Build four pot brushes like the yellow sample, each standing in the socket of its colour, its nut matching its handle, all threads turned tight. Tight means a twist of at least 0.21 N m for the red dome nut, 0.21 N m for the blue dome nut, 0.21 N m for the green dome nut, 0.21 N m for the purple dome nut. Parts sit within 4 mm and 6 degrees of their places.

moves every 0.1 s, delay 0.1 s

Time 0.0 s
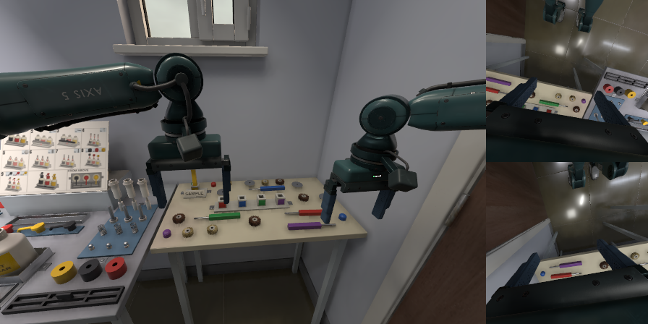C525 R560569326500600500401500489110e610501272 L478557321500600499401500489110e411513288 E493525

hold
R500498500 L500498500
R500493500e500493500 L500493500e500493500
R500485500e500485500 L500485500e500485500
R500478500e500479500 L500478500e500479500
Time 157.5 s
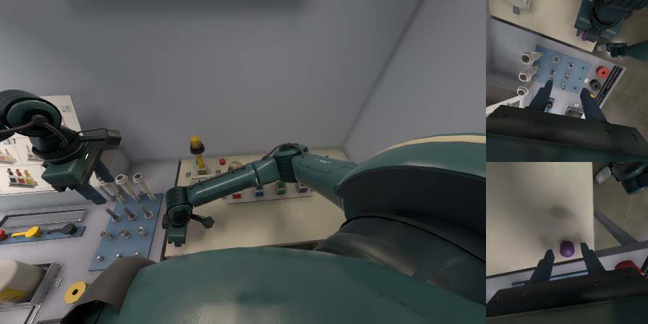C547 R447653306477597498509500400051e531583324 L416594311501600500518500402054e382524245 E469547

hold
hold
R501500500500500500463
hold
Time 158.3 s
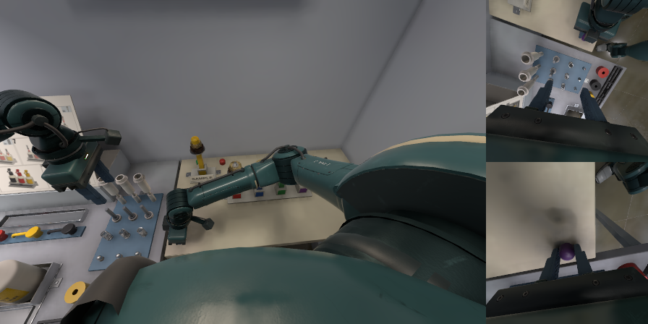C547 R446655306477597498509500400027e530584324 L416594311501600500518500402054e382524245 E469547

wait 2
R500495501
R500488501
R502474501e503487510
R506462502500498500500
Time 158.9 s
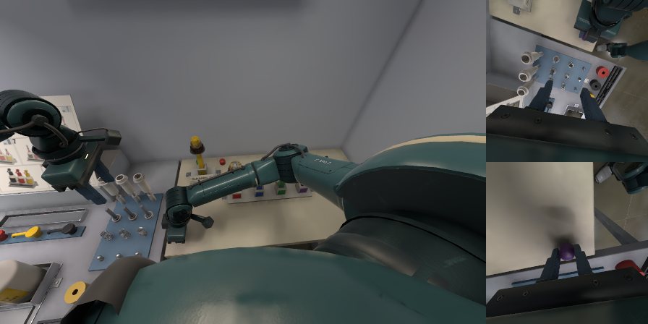C547 R446652306477597498509500400027e531583324 L416594311501600500518500402054e382524245 E469547

R513455505500495500500
R521454509499492500500
R530461512499488500500
R537469515500484500500
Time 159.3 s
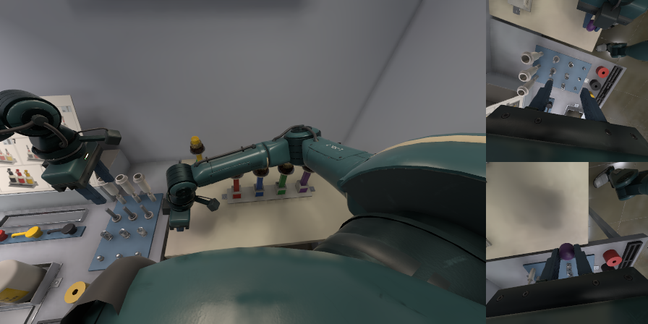C547 R453633309476597496517500402027e537574331 L416594311501600500518500402054e382524245 E469547

R540477517500482499500
R540482517500482499500
R541485517500481500500
R541486517500481500500
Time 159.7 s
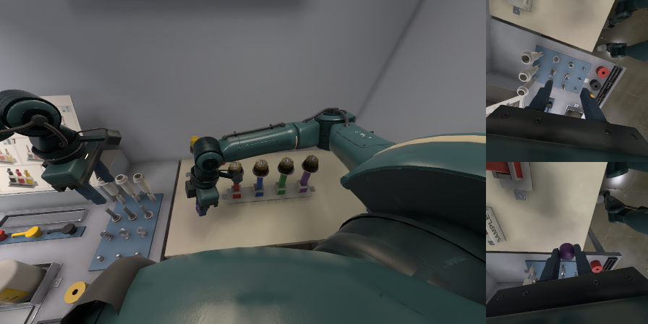C547 R470623316479597490542500409027e554565335 L416594311501600500518500402054e382524245 E469547

R541485517500482500500
R540485516500482499500e537480495
R541485517500481499500e535479493
R541485518500481499500
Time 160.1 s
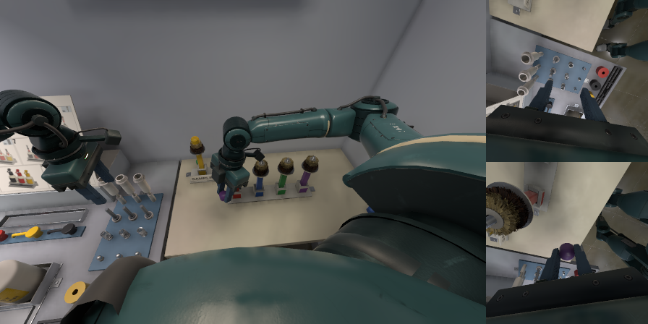C547 R488616323482597484565500424027e571558333 L416594311501600500518500402054e382524245 E469547

R541485517500482500500
R541485517499482500500
R541485517500481500500
R541485518500481499500
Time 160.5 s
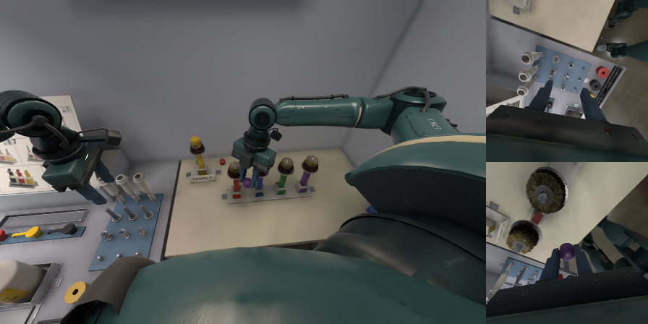C547 R505610330487597479583499444027e585551328 L416594311501600500518500402054e382524245 E469547

R541485518500481499500
R541485518500481500500
R542485518500481500500
R542485518500481499500
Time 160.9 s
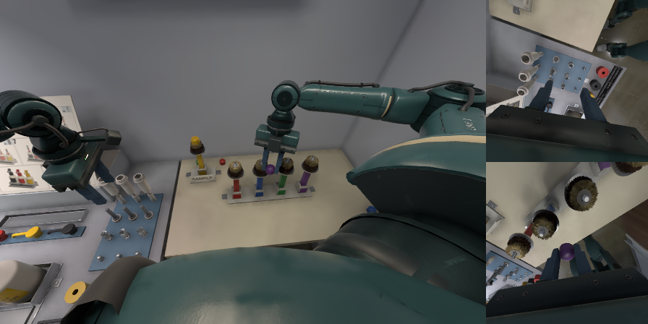C547 R523603337493597476595500469027e595546322 L416594311501600500518500402054e382524245 E469547

R542484518500481499500
R543484518500482500500
R546485520500484500500
R547488521500486499500 L500500500
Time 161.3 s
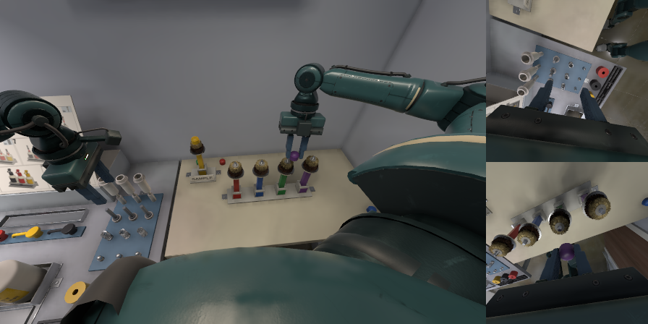C547 R542597345499597474600500496027e602542315 L416594311501600500518500402054e382524245 E469547

R542498518500490499500
R533508515500494500500
R521516510
R511519505
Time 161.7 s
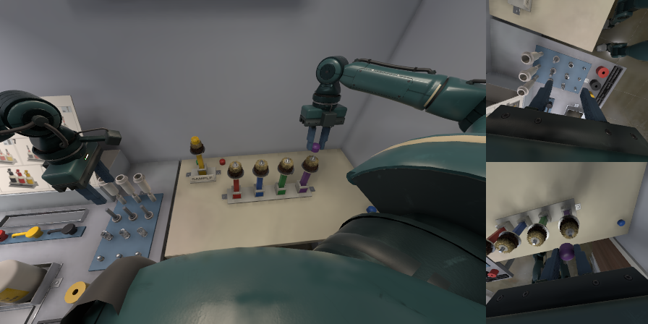C547 R558597352502597474600500508027e606540310 L416594311501600500518500402054e382524245 E469547

R504516502
R501509500
R499503500
hold
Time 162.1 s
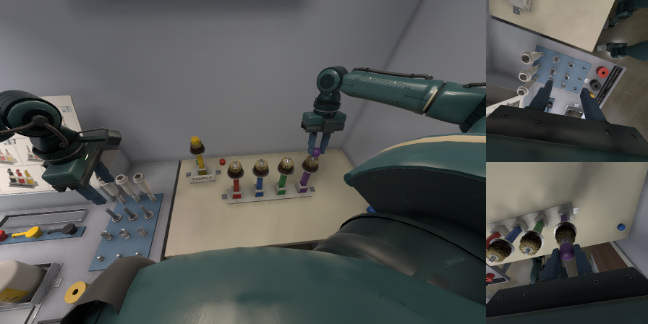C547 R560602352502597474600500508027e607540310 L416594311501600500518500402054e382524245 E469547

hold
R500502500
R500504500
R500505500
R499506500501500500500
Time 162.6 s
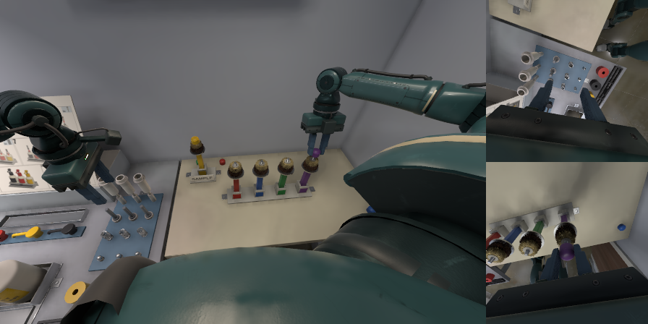C547 R560603353502597474600500508027e607540310 L416594311501600500518500402054e382524245 E469547

R499507500
R500507500
R501505500
hold
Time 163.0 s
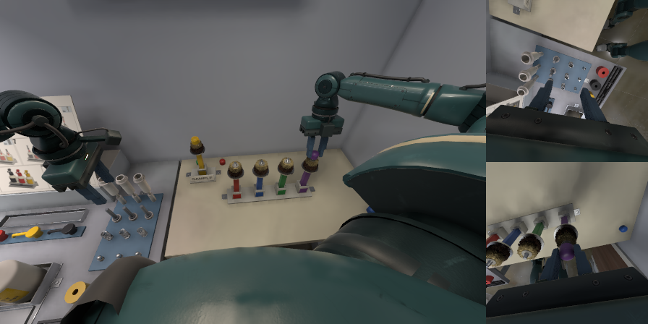C547 R559606353503597475600500508027e607541310 L416594311501600500518500402054e382524245 E469547

hold
hold
R500501500
R500503500500500500510
hold
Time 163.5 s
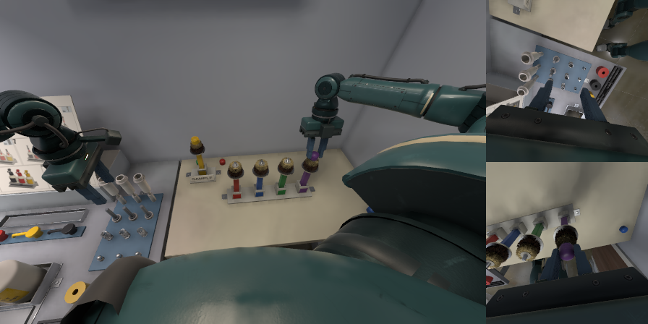C547 R560607353503597475600500508027e607541310 L416594311501600500518500402054e382524245 E469547

hold
hold
R500500500501500500500
R500500500507500500500
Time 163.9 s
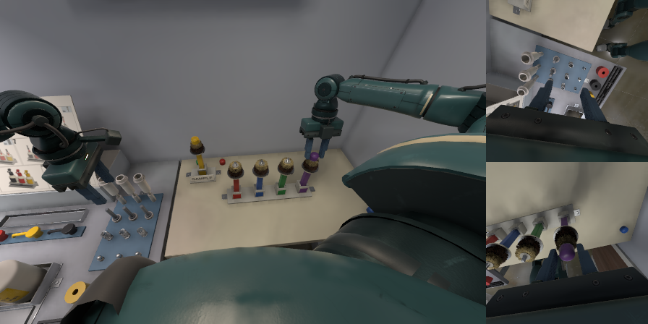C547 R560607353503597475600500508037e607541310 L416594311501600500518500402054e382524245 E469547

R500500500513500501500
R500500500516500502500
R500501500515500502500
R499501500510500501500
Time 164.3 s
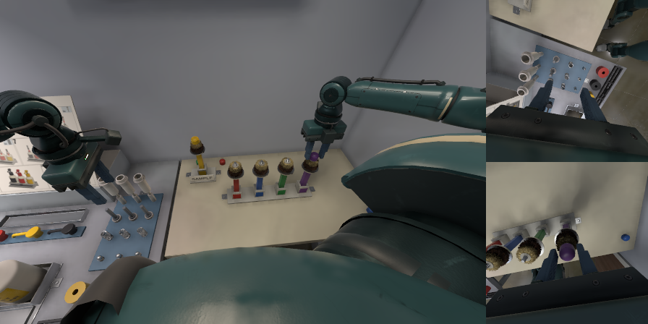C547 R560607353501600493600499508037e610538305 L416594311501600500518500402054e382524245 E469547

hold
hold
hold
R501499500500492500500
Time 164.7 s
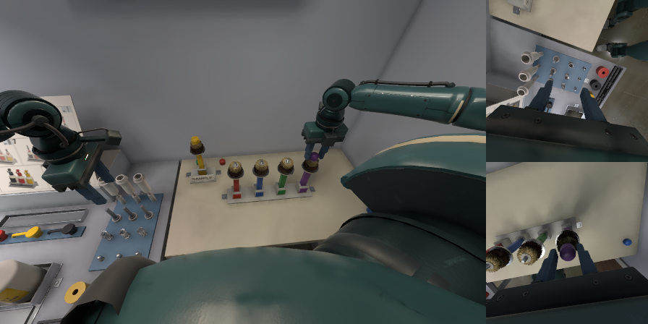C547 R559608353501600499600499508037e612537302 L416594311501600500518500402054e382524245 E469547

R500499500500482500500
R500500500500472500500
R500500500500467500500
R500500500500470500500
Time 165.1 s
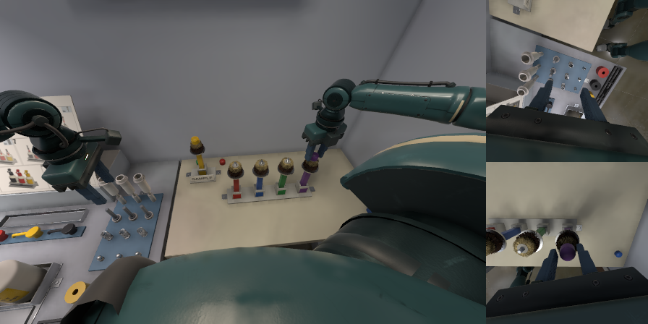C547 R559607353501600499593499538037e612536302 L416594311501600500518500402054e382524245 E469547

R500500500500479500481
R500500500500501500500
R500500500500524500500
R500500500500543500500
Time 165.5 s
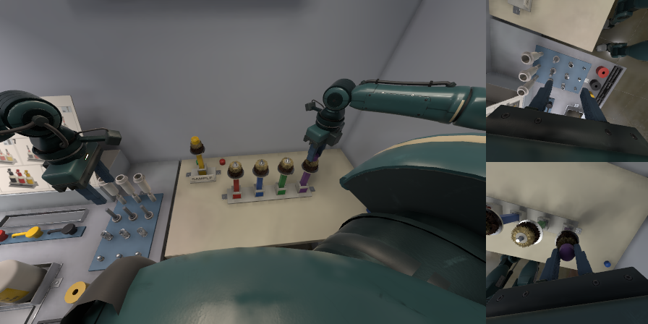C547 R559607353501600499586500551027e612536302 L416594311501600500518500402054e382524245 E469547

R500500500500554500500
R500500500500560500500e500503500
R500500500500561500500
R500500500500560500500
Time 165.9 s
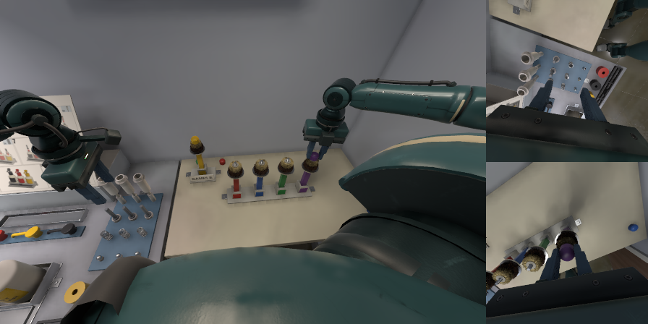C547 R560607353501600499596499474027e612536302 L416594311500600500518500402054e382524245 E469547

R499500500500561501500
R499500500500561501500
R499500500500561500500
R500500500500561500500
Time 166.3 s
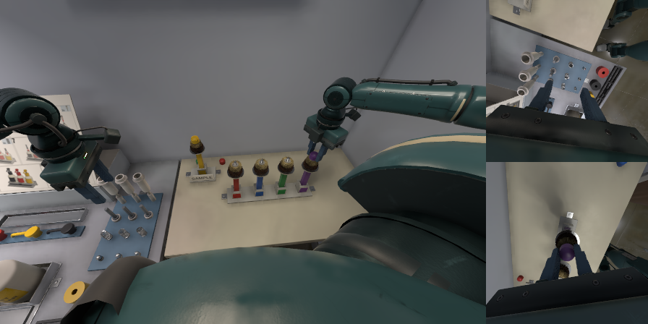C547 R559607353501600499541499409027e612536302 L416594311500600500518500402054e382523245 E469547

R500501500500562501500
R500501500500562501500
R499500500500560500500
R499500500500561500500
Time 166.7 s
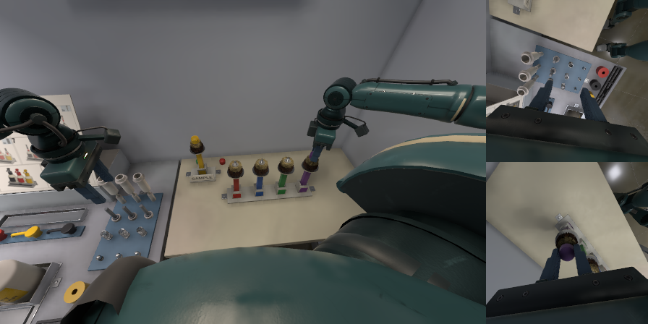C547 R560607353501600499454500411027e612536302 L416594311501600500518500402054e382523245 E469547

R500501500500562500500
R500501500500561501500
R500501500500560501500
R500501500500560501500
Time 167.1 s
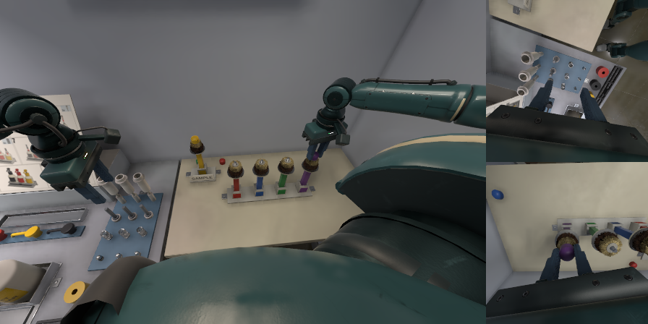C547 R560607353501600499402501481027e612536302 L416594311501600500518500402054e382523245 E469547

R499500500500561501500e501503499 Le499500500
R499501500500561500500
R499500501500560500500
R500501500500561501500
